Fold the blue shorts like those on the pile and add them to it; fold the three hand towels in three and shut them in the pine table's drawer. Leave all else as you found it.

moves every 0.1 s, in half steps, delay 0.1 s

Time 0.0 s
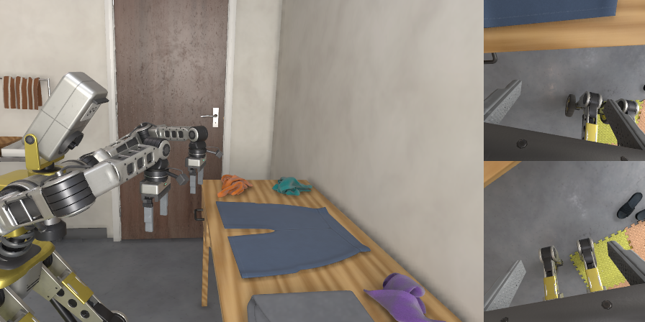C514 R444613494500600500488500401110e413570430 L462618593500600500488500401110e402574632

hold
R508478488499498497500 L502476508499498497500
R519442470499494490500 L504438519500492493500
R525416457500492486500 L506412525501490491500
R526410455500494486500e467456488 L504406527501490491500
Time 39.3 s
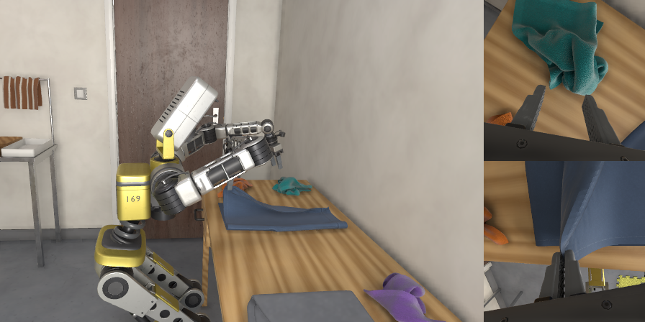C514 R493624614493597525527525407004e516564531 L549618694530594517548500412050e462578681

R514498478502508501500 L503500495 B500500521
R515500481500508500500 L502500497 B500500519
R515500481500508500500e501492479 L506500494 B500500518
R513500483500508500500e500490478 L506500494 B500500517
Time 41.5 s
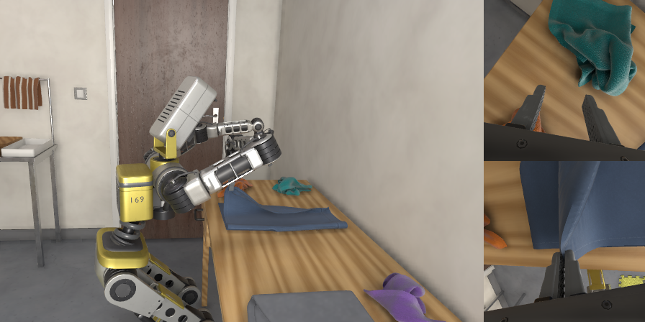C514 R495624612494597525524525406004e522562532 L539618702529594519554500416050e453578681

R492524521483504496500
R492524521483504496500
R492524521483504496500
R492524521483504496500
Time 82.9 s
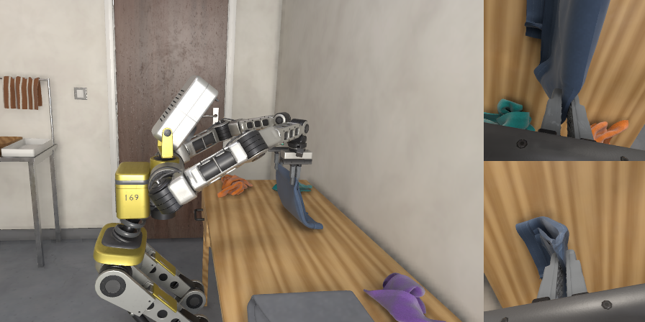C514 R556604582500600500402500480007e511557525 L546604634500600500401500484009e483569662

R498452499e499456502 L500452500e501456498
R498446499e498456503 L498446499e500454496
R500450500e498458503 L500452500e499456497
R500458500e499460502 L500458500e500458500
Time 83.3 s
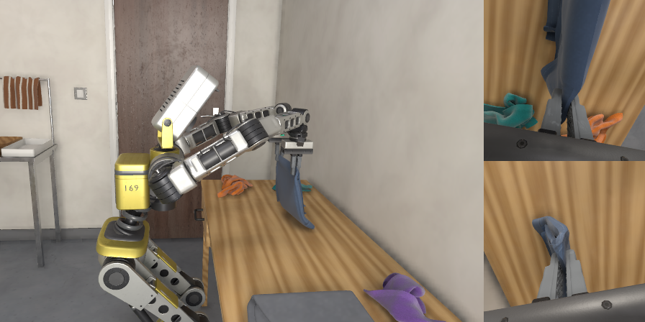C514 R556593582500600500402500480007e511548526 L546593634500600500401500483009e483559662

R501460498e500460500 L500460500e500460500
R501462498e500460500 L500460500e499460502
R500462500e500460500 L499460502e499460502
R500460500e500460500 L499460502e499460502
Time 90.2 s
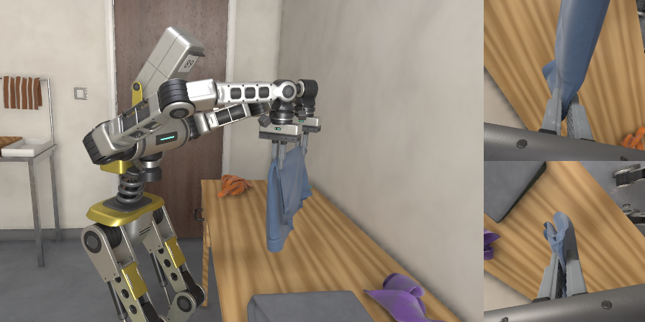C514 R525569495500600500412500548007e451522480 L552569541500600500414500551009e522534600

B489501415
B490501416
B490501417
B490500419
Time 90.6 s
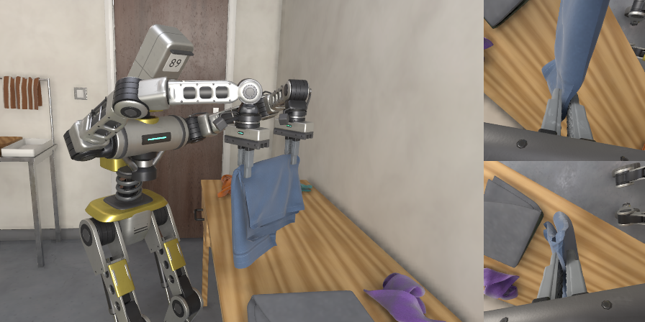C514 R499570472500600500428500569007e424522476 L537569510500600500430500571008e524534574

B490500421
B491501424
B491501428
B492501432
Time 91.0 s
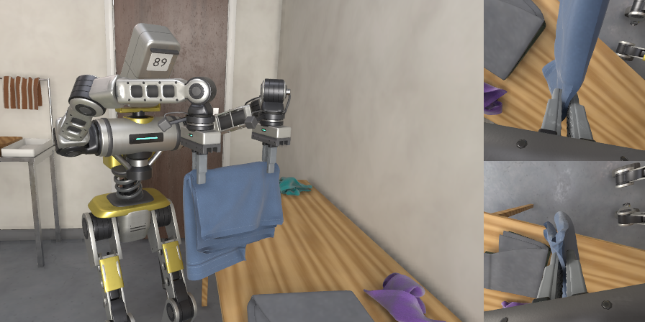C514 R472570457500600500446500584007e400522478 L517569485500600500449500586008e520534551

R500498500 B492500436
B493500440
B493500445
L502500501 B494501451
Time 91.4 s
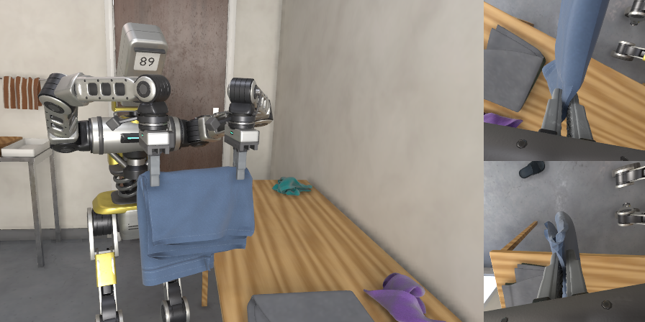C514 R447569450500600500463500593007e382522484 L497569468500600500466500594008e513534534

B495500457
R502500501 L503500502 B496500463
B496500470
B497500477
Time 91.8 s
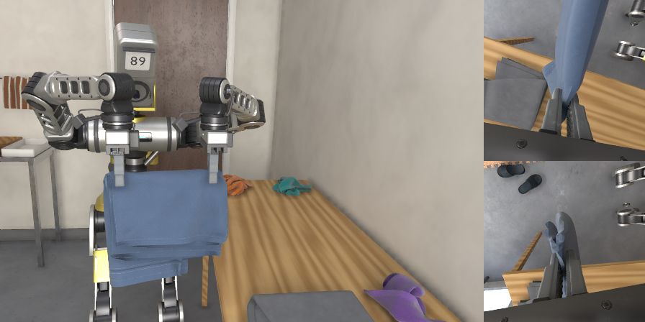C514 R430570447500600500476500597007e371522489 L482569459500600500479500598008e507534524

B498500484
R502498501 L502498501 B499500490
hold
hold
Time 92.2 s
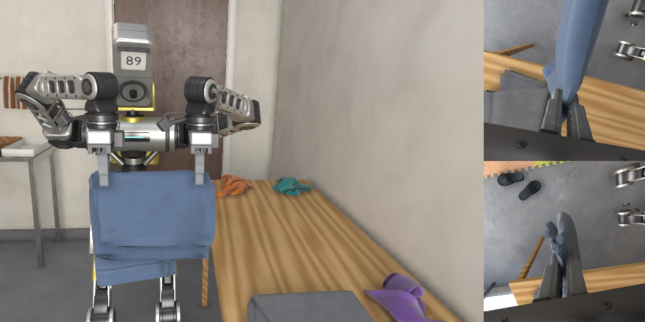C514 R425569447500600500479500598007e368522491 L478569458500600500482500598008e505534521

L502500501
R498500499
hold
hold
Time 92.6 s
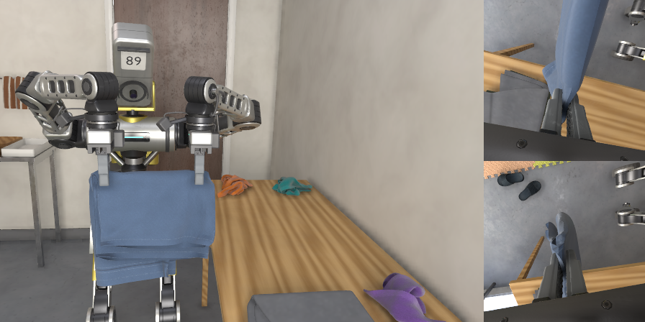C514 R426569447500600500479500598007e368522491 L478569458500600500482500598008e506534522

R500500500500500500500 B501500500
B506500500
B515500501
B525500502
B534500502
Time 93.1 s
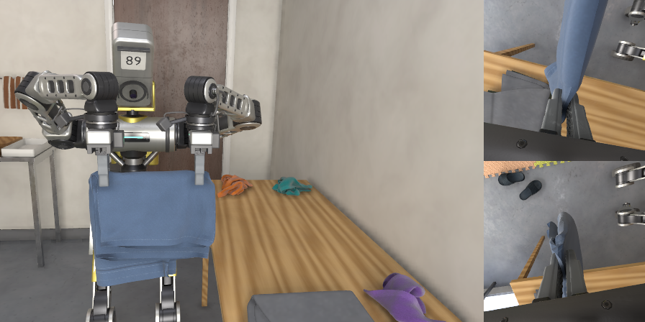C514 R427569444501600500478500598007e370522485 L479569454500600500482500598008e507534516

B542500502
B550500503
B556500504
B561500504
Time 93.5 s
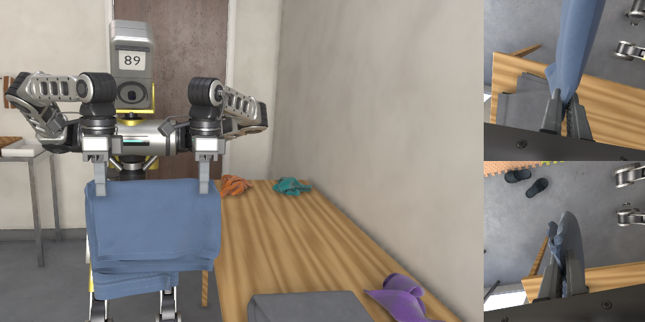C514 R432569425501600500477500597007e375522465 L484569436500600500481500598008e512534497

B565501504
B568501504
B569500504
B569500504
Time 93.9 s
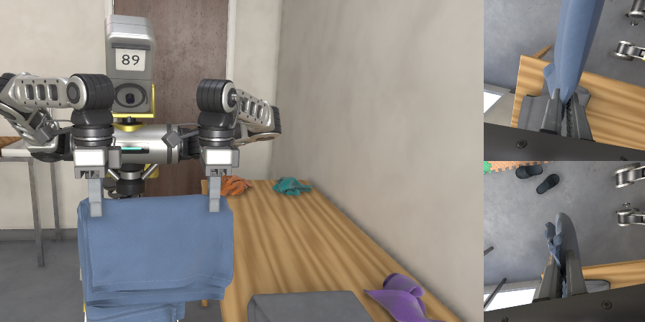C514 R440570397500600500476500597007e383522436 L492569409500600500480500598008e519534470

B567500504
B565500504
B561500504
B556500504
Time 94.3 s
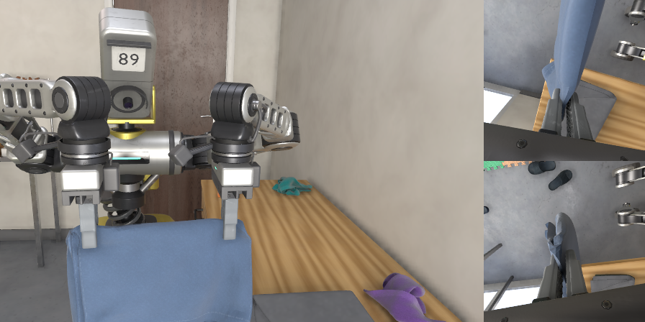C514 R448570369500600500475500597007e390522408 L500569381500600500479500598008e526534443

B549500503
B542500502
B534501502
B526500502
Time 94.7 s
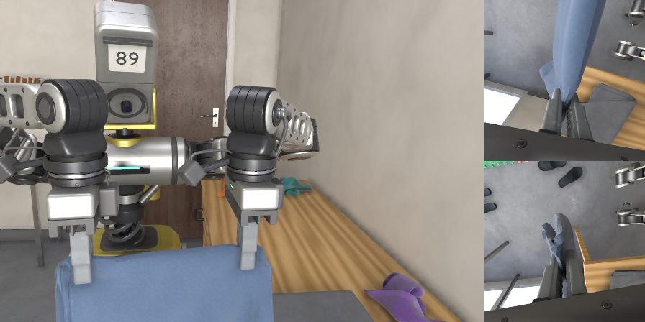C514 R454570349500600500474500597007e396522389 L506569362500600500478500597008e531534426

B517500501
hold
hold
B500500500
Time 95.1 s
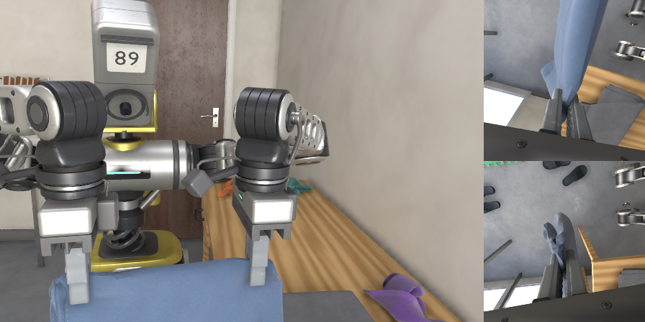C514 R456570344500600500474500597007e397522385 L508570356500600500477500597008e532534422

B502500500
B504500500
B505500501
B506500501
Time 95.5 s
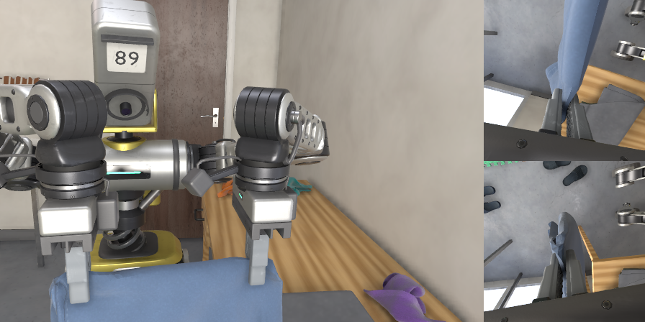C514 R456570343500600500474500597007e397522384 L508569356500600500477500597008e533534421

B506500500
B507500500
B507500501
B508500501
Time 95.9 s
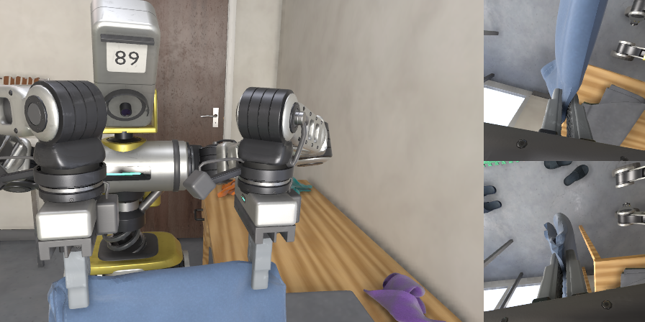C514 R457570340500600500474500596007e398522381 L509569353500600500477500597008e534534418

B508500500
B509500500
B510500501
B510500501
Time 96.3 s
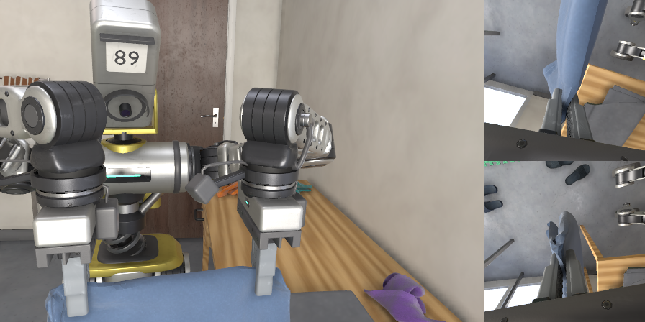C514 R458570337500600500474500596007e399522377 L510569350500600500477500597008e535534414

B510500501
B510500500
B511500500
B511500501
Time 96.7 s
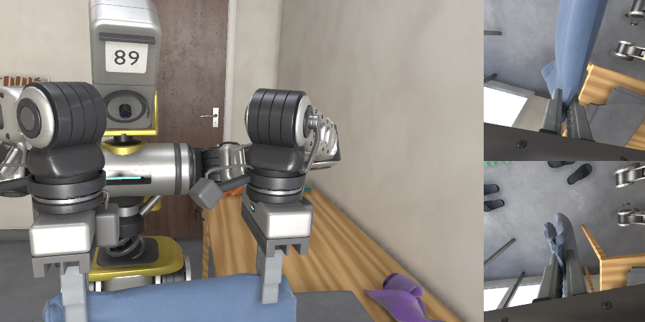C514 R460570333500600500474500596007e401522373 L512569346500600500477500597008e536534410

B511500501
B511500501
B511500500
B510500500
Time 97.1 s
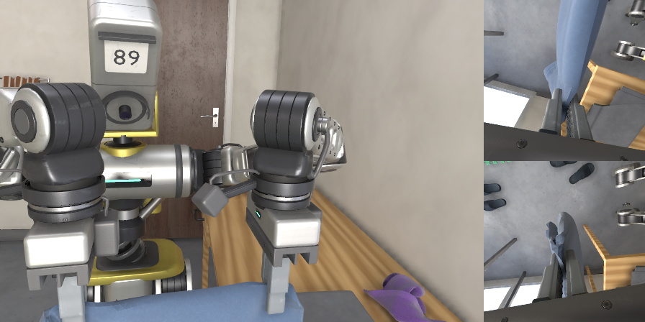C514 R462570327500600500473500596007e402522368 L513569341500600500477500597008e537534406

B510500501
B509500501
B509500501
B509500500
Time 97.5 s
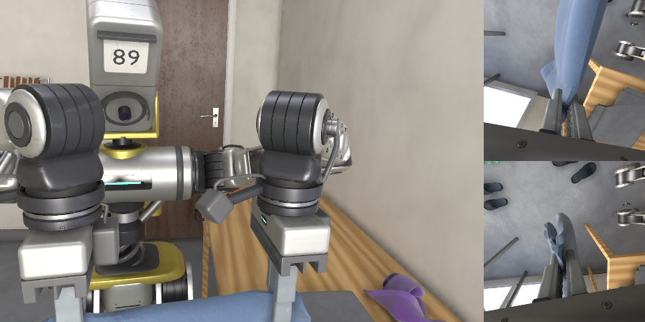C514 R463570324500600500473500596007e403522364 L514569337500600500477500597008e538534402

B508500500
B507500500
B506500501
B506500501
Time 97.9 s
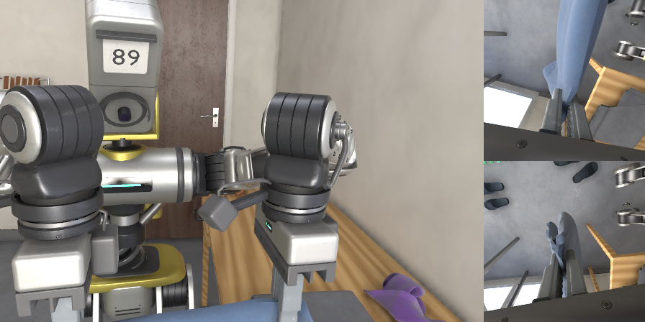C514 R464570321500600500473500596007e404522361 L515569334500600500476500597008e539534399

B505500500
B504500500
B503500500
hold
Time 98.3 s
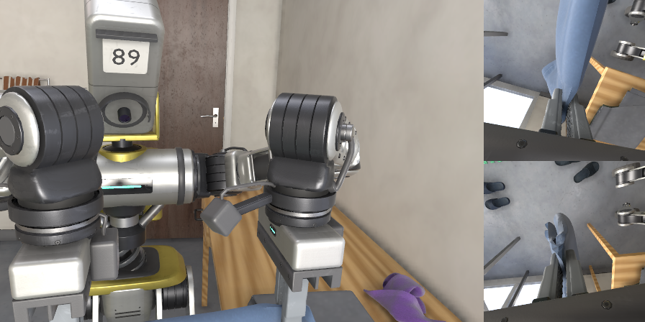C514 R464570319500600500473500596007e405522359 L516569332500600500476500597008e540534397

B501500500
hold
hold
R500500500
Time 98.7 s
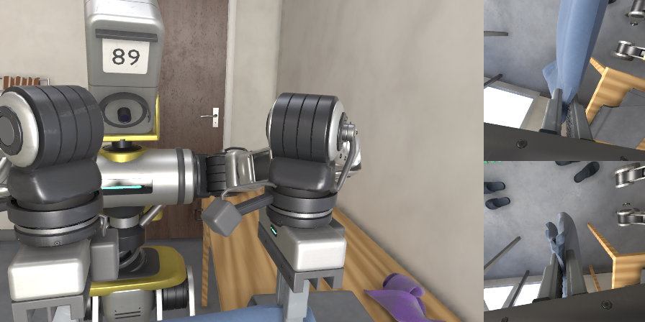C514 R464570318500600500473500596007e405522359 L516569332500600500476500597008e540534397

hold
hold
hold
hold
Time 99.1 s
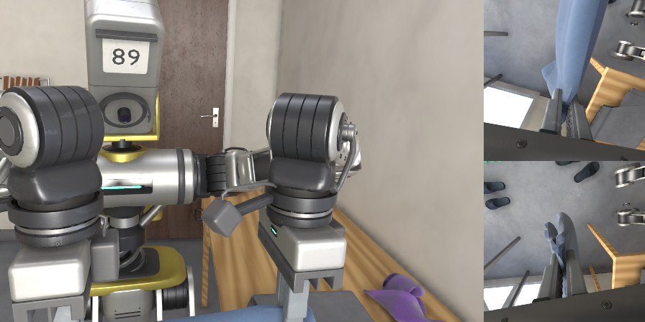C514 R465570318500600500473500596007e405522359 L516569332500600500476500597008e540534397

hold
hold
hold
hold
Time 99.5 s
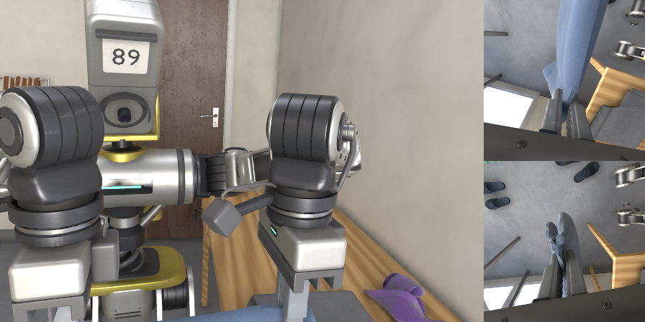C514 R465570318500600500473500596007e405522359 L516569332500600500476500597008e540534397

hold
R500500500
hold
hold
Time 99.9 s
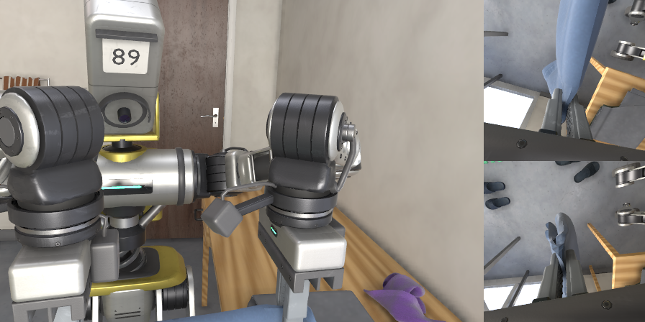C514 R465570318500600500473500596007e405522359 L516569332500600500476500597008e540534397

hold
hold
hold
hold
hold
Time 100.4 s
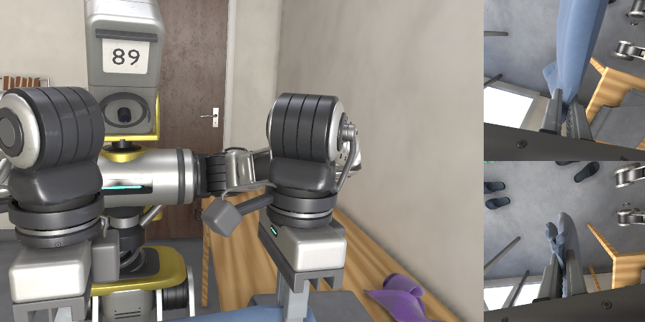C514 R465570318500600500473500596007e405522359 L516569332500600500476500597008e540534397

hold
hold
hold
B500500501
B500500507
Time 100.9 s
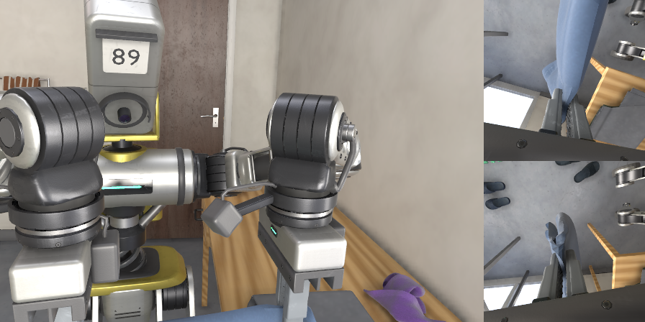C514 R465570318500600500473500596007e405522359 L516569332500600500476500597008e540534397

B500500519
R502498501500500500500 B500500533
L503500502 B500500547
B500500557
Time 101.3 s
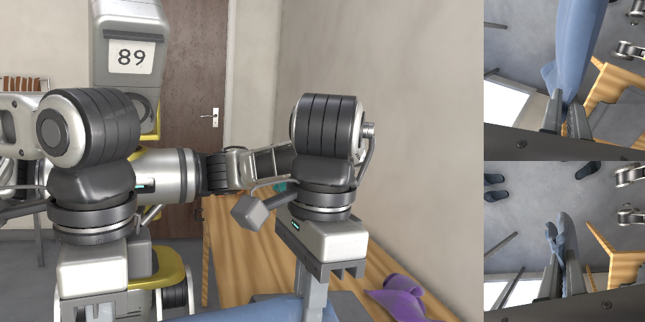C514 R476570321501600500464500593007e413522356 L526569340500600500468500595008e544534407

R502500501 B500500565
L501498503 B500500571
R502498501 B500500575
L502498501 B500500575
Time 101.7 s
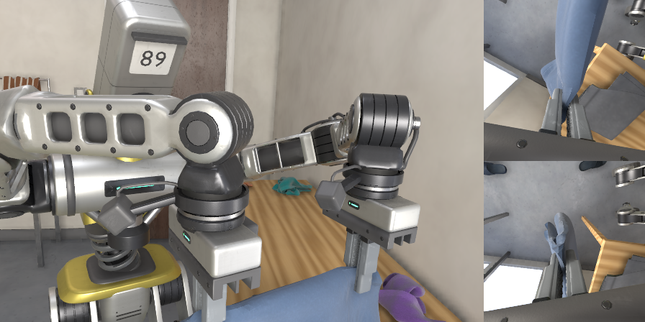C514 R502570333500600500446500584007e433523353 L547569361500600500449500586008e550534430

B500500572
B500500566
B500500558
B500500548
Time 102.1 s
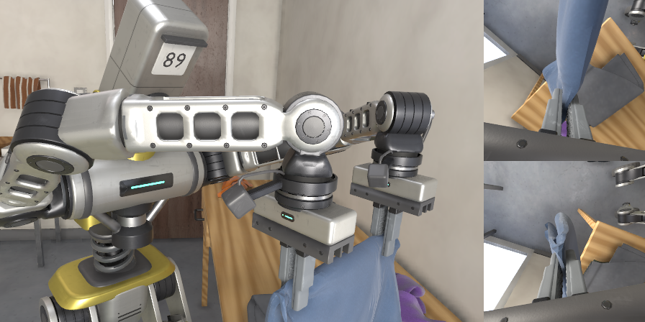C514 R524570348500600500430500571007e452523355 L562569385500600500433500574008e551534453

R497500498 B500500536
L498500499 B500500523
B501500510
R497498498 L498498496 B510500502
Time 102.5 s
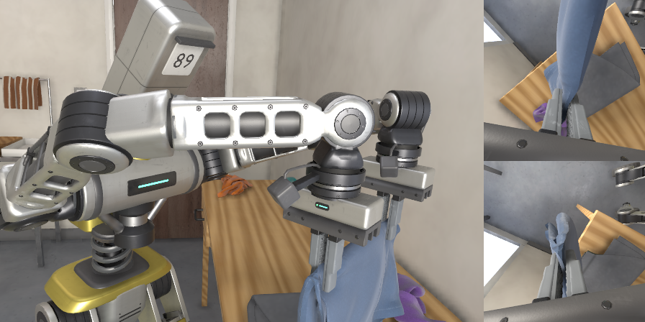C514 R531570355500600500425500566007e459523356 L566569395500600500427500568008e550534462

B524500499
B535500499
B535500500
B525500500
